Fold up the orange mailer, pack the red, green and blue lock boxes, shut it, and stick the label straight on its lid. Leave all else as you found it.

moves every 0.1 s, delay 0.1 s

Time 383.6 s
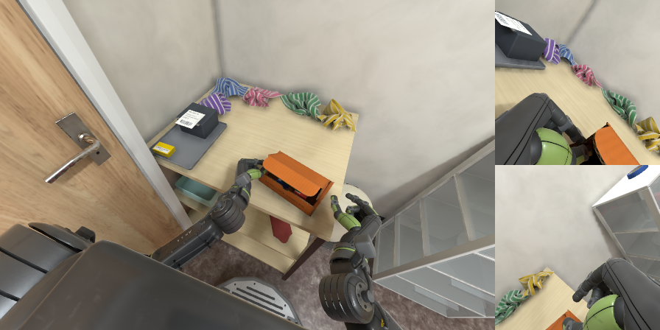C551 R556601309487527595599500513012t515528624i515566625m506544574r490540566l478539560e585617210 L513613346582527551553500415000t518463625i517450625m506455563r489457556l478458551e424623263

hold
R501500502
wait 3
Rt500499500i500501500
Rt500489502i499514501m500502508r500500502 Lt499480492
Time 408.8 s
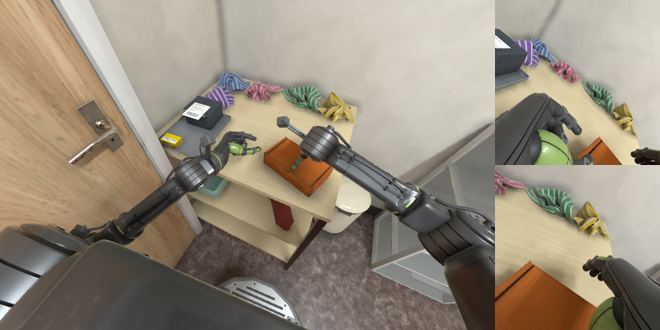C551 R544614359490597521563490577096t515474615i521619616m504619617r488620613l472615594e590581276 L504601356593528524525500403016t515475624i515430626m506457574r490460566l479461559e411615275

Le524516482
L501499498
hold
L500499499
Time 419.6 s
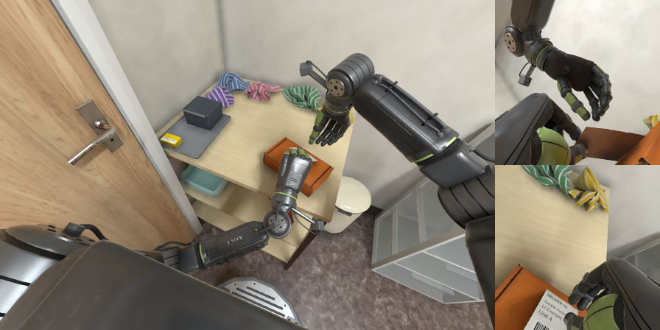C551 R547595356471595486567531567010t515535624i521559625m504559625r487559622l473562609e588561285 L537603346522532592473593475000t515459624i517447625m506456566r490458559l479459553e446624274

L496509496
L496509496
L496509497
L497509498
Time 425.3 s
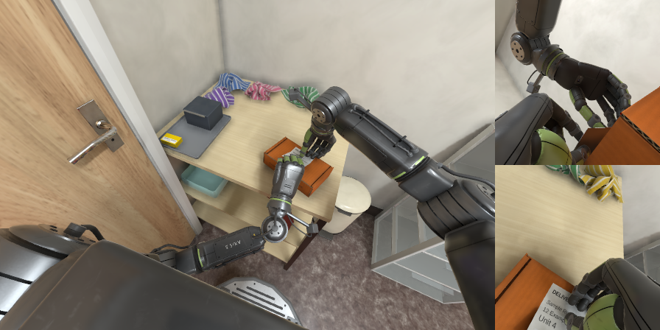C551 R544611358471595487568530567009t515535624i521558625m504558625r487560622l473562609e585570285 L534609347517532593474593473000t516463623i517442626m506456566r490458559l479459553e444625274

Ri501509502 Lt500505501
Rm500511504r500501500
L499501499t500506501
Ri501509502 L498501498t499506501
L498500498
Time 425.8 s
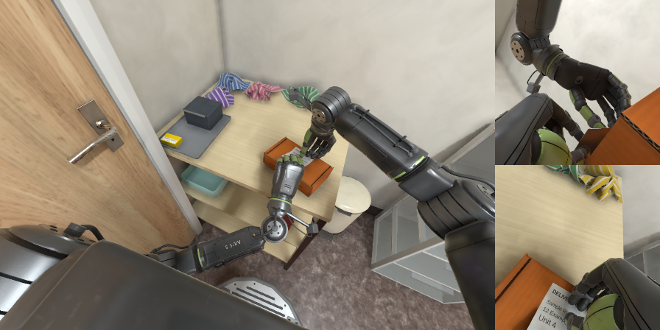C551 R544611358471595487568530567009t515535624i521559625m504558625r487560622l473562609e585570285 L534609346517532593474593473000t517464623i517442626m506456566r490458559l479459553e444625274

Rr501501500 L497500497
Ri501510502m499512504 L497500496t498505501
L497500496
Rm499512505 L496500496
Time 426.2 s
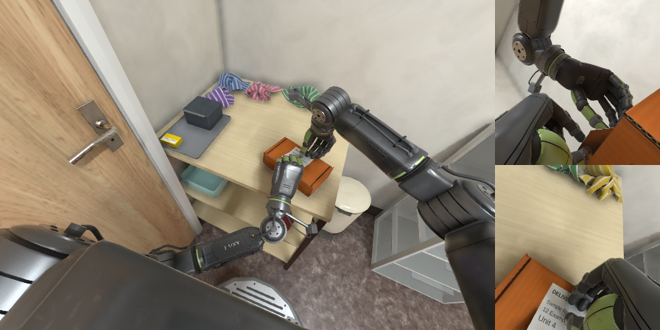C551 R544611358471595487568530567009t515535624i521559625m504558625r488560622l473562609e585570285 L533608346517532593474593473002t516466624i517442626m506456566r490458559l479459553e443625273

Rr499500500 L497499498
Rr499499500 L498499498t500497500i499498500m500500502r500500502l500500502
L498499498m500502504l500500503
Rm500512505r500499500 L498500498i499498500m500501504l500500503
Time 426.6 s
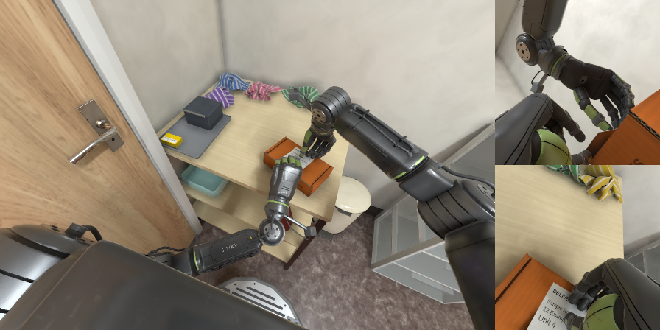C551 R544611358471595487568530567010t515534624i521560625m504559625r487560622l473562609e586570285 L531608344517532593474593473004t515468624i516441626m507456567r490458560l478460554e442625272

L498500499t500499500m500501504r500500502
Ri500508503 L497500499m500501503l500500502
L497500498t500501500m500500502r500500502
L497500498m500500502r500500502
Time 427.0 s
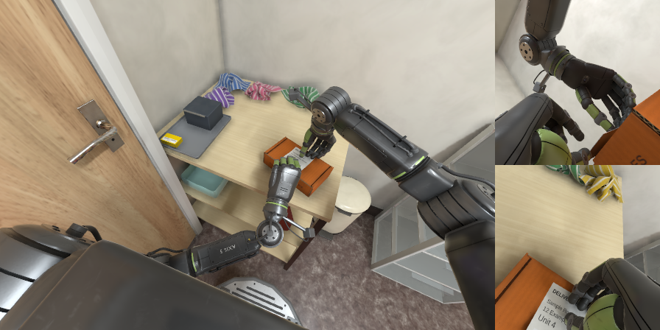C551 R544611358471595487568530567010t515534624i521560626m504559625r487560622l473562609e586570285 L530608343517532593474593473002t515466624i516440626m507458572r490458562l478460557e440625271

L498500498m500499502r500500502l500500501
L499500499
Ri501508501 Lr500501501
Lr500501501l501501501
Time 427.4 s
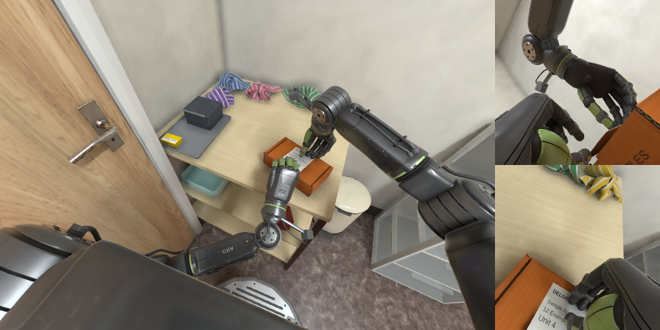C551 R544611358471595487568530567010t515534624i521559626m504560626r487560622l473562609e586570285 L529608343517532593474593473003t515467624i516440626m507457574r490458564l478460558e440625271

hold
Lr500501501
hold
hold
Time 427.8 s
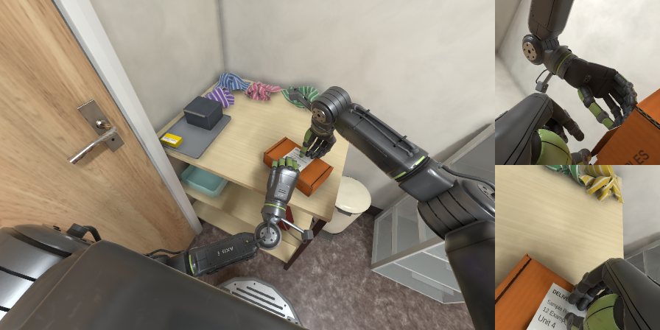C551 R544611358471595487568530567010t515534624i521560625m504559625r487560622l473562609e586570285 L529608343517532593474593473003t515467624i516440626m507457574r490460566l479461559e440625271

L501500502
hold
Ri500507501m499512504 L500500501
hold
Ri500506502
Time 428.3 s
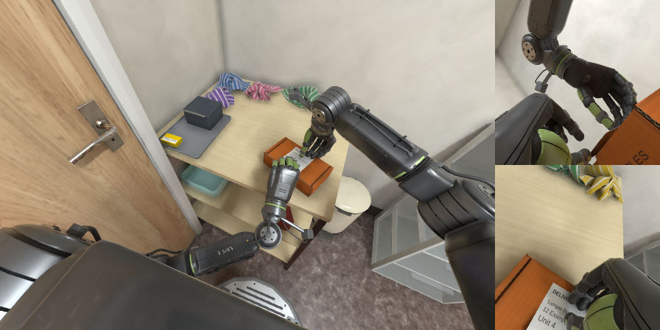C551 R544611358471595487568530567010t515534624i521560625m504559625r487560622l473562609e586570285 L530608343517532593474593473003t515467624i516440626m507457574r490460566l479461559e440625271

Rm499512505 L497500497
L491500492
L487501490498501502500t500496500i501506500
L485504491495502506500
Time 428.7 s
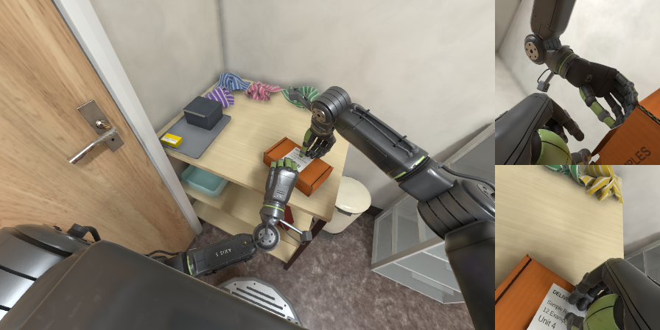C551 R544611358471595487568530567010t515534624i521560626m504559625r487560622l473562609e586570285 L527609341518532593474593473003t515467624i516440626m507457574r490460566l479461559e436625269

L486508494492502508500t500496500i501506499
L489513497490503509500t500496500i500505499
Ri501506501 L492517503491503509500
Rm500512504 L494521511493501509500t500496500
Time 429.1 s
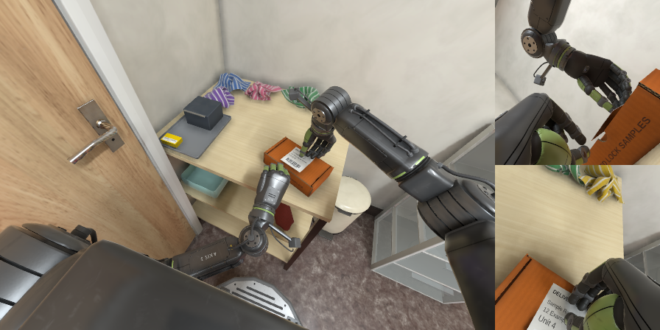C551 R544611358471595488568530567010t515534624i521560626m504559625r487560622l473562609e586570285 L521614338516545588461585463000t515462624i516448625m507457574r490460566l479461559e429624266

Ri501505501 L498519515495500506500t500496500
L503512515497500503500t500499500
Rm500513505 L505506510t500494498i501507498m500500499r500500499l500500499
L503502504t500496498i501506498m500500497r500500497l500500498
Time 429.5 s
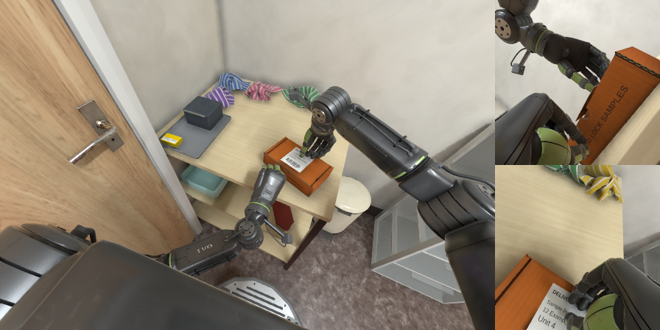C551 R544611358471595487568530567010t515534624i521560625m504559625r487560622l473562609e586570285 L521621344513552584455579459000t515460625i516448625m507457574r490460566l479461559e430624269

Li501505499l500500497
Lm500500497r500500497
Rm499513505 Lm500500497r500499498l501499498
R500508498i500505502 Lr500499498
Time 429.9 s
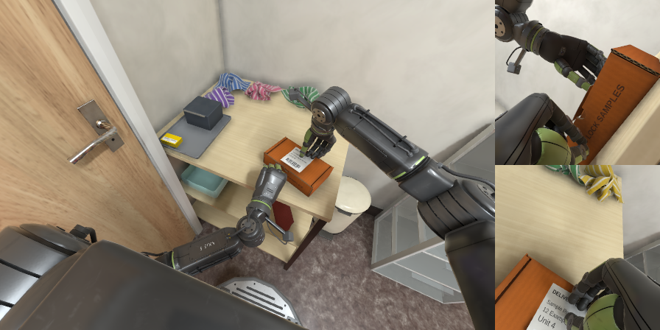C551 R544611358471595487568530567010t515534624i521560625m504559625r487560622l473562609e586570285 L521621344513552584455579459000t515460624i517449626m507457570r490460562l478461556e431624269

R500507498 Lt501495499
R498507496i500504502
R494507492
R490507489 Li500504499
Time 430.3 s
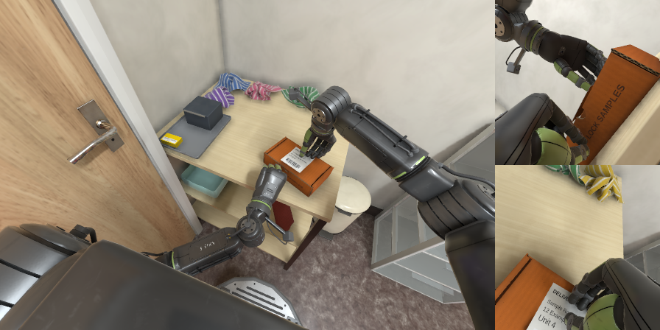C551 R544611357471595488568529567012t515534624i521561627m504561626r487560622l473562609e586570284 L521621344513552584455579459000t515461624i517449625m507457569r490459561l479460555e431624269

R488507487
R487507486m500507503 L500499500
R487507486i501501500
R487506486i501500499m500505502
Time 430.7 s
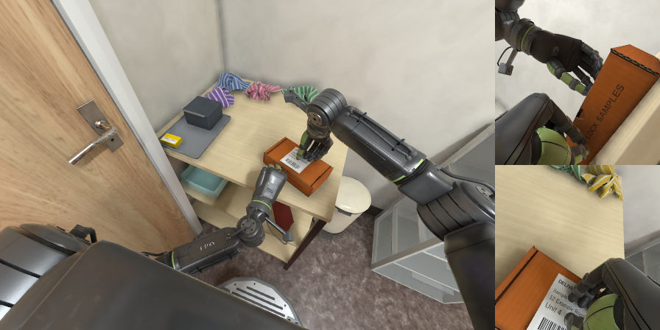C551 R539611353471595487568529567014t515534624i521563627m504564627r487560622l473562609e585571284 L521621344513552584455579459000t515460625i517449625m507457569r490459561l479460555e431624269

R487506486i500497498m500504502 Lt500495498i501503499
R486507486i499496498m499501502
R486506486m499501502 Lt500496498
R487504487m500501502
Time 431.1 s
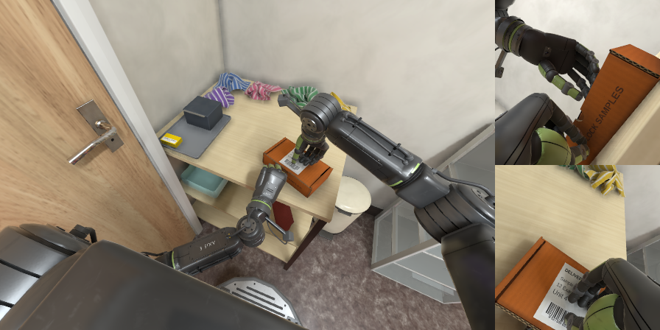C551 R535611349471595487568529567012t515534624i521560625m504563626r487560622l473562609e585573284 L521621344513552584455579458000t515460624i517449625m507457569r490459561l479460555e431624268

R488503488m500502502
R491504490m500501502
hold
R498504497
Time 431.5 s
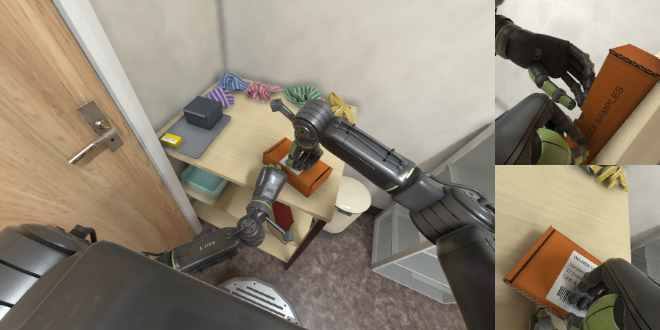C551 R531612345471595487568530567010t515534624i521560625m504560626r487560622l473562609e584574284 L521621344513552584455579458000t515461624i517449625m507457569r490459561l479460555e431624268

R499504497
R499504497m500504501 Li500502499
hold
hold
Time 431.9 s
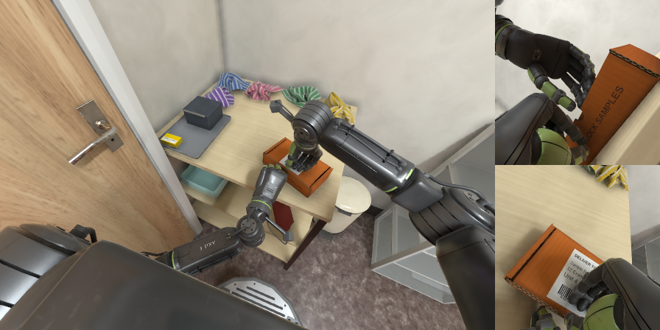C551 R531612345471595487568530567010t515534624i521560625m504558625r487560622l473562609e584574283 L522621344513552584455579458000t515461624i517449625m507457569r490459561l479460555e431624268

hold
R499499498 L496498495
R500494498e503491502 L491496492e489498498
R500484498m500504502e506481504 L484489493t500502500i500497501m500500501r500500501l500500501
R501474498t500493500i500507500m500508500r500507500l500507500e507473505 L477481498t500511500i499487501m500500504r500500502l500500502
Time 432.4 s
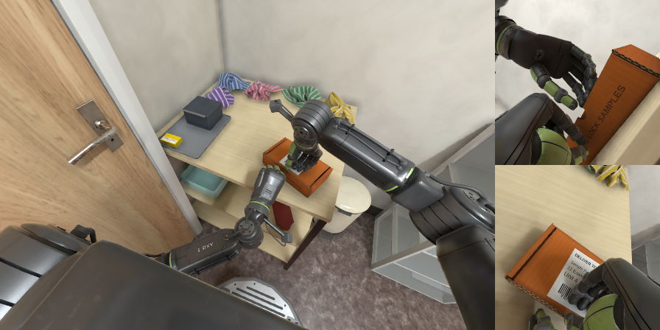C551 R531610344471595486568531567011t515534624i521560625m504562627r487560622l473562609e585570284 L519620342513552584455579458000t515460624i517449625m507457569r490459561l479460555e426623268

R506466494t500482500i500518500m500514498r500516500l501513501e513466502 L471473508t500516501i498481501m500500505r500499503
R514463489m500513498l500513501e518470497 L468467519t500514500i498484499r500500502l500500502
R524469483i500510500m500508499r500511500l500511500e524482489 L469467527i499492499r500500502
R531477478e531481482 L473469531t500502500
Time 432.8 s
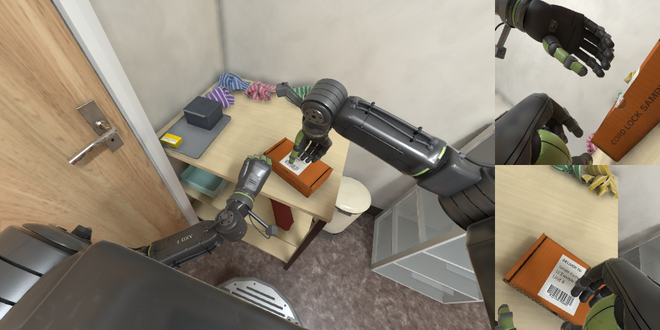C551 R535596341471595487568530567042t515519624i521576625m504576625r487574622l473575610e593559283 L506609348513552584455579458017t515476624i515431626m507457574r490459564l479460558e415618275

R536484474e535483476 L481476529i500499500r500500502l500501501
R537489473e534492472 L488484522r500501501
R536493473e531498470 L495492511
R535494474 Ll500501501
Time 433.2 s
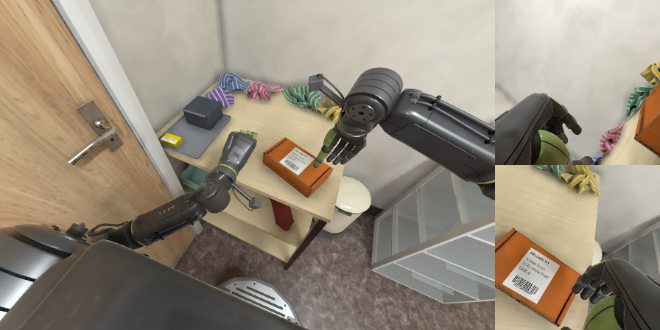C551 R550590330471595487568530567046t515516624i521577625m504577625r487578622l473580610e607554270 L498600359513552584454579458018t515477624i515429625m507457574r490460566l478461559e410612283

R530497478
R521498484 L500499499
R510499492
R502499498 Lt500499500
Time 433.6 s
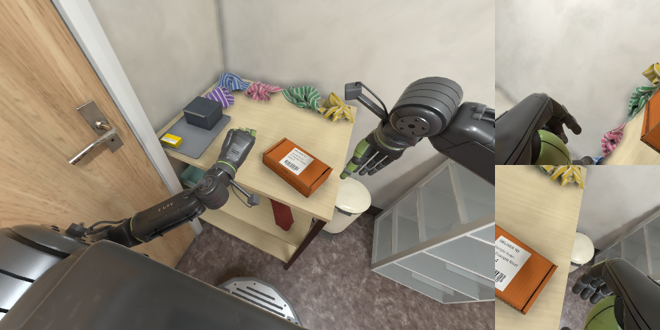C551 R561590322470595487568531567046t515516624i521577625m504577625r487578622l473580610e614554261 L498600360513552584454579458018t515477624i515429625m507457574r490460566l478461560e410612283

hold
hold
R500499499
hold
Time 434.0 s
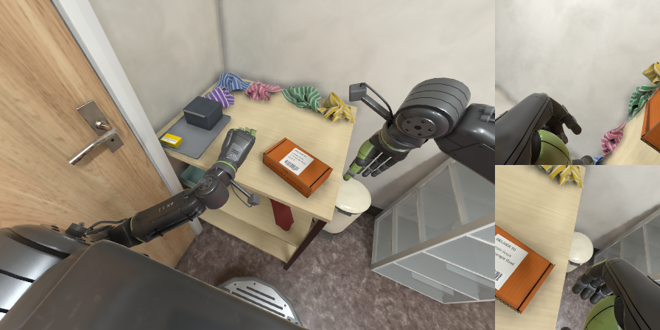C551 R562590322471595486567531567046t515516624i521577625m504577625r487578622l473580610e614554261 L498600360513552584454579458018t515476624i515429625m507457574r490460566l478461560e410612283

L500499498
R501499499 L499499497
hold
hold
hold
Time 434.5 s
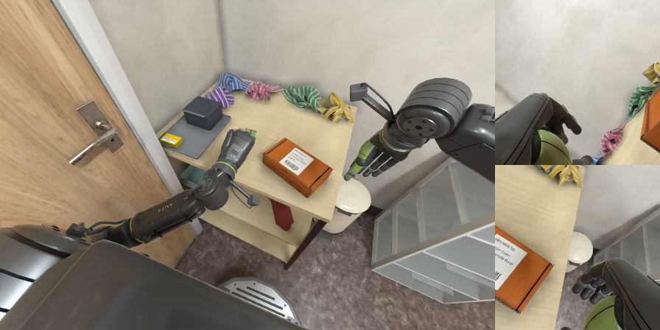C551 R562590322471595486568531567046t515516624i521577625m504577625r487578622l473580610e615554261 L498600359513552584454579458018t515476624i515429625m507457574r490460566l478461560e410613283

hold
hold
hold
hold
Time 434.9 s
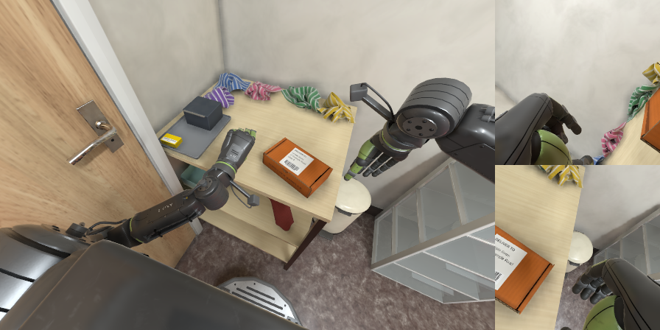C551 R562590322471595486568531567046t515516624i521577625m504577625r487578622l473580610e615554261 L498600359513552584454579458018t515476624i515429625m507457574r490460566l478461560e410613283

hold
hold
hold
hold
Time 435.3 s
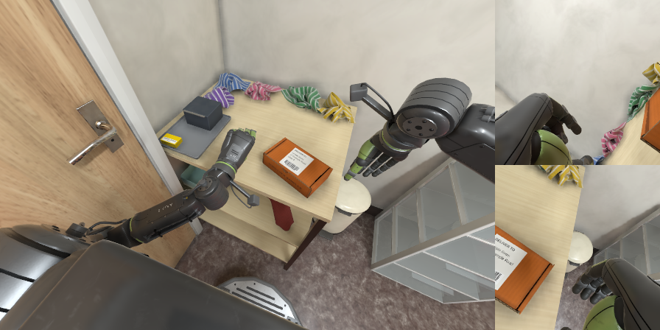C551 R562590322471595486568531567046t515516624i521577625m504577625r487578622l473580610e615554261 L498600359513552584454579458018t515476624i515429625m507457574r490460566l478461560e410612283

done
